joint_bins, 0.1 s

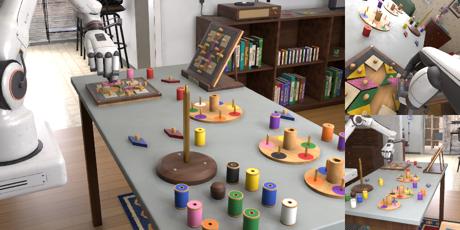R joints -56 38 80 -63 119 109, 439 371 816, 0 -7 -100, 2 -100 7, 0, tips 25 50 154, 26 78 157, 9 64 88, -15 60 80, -31 59 73. Torso joints 382. Base. Camera 75 -1003 1246, 38 85 -37, 91 -41 -1

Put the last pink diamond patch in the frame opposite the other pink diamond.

127 130 127 129 127 130 0 128 128 128 128 128 128 128 128 128 128 128 128 128 128 128 128 128 128 128
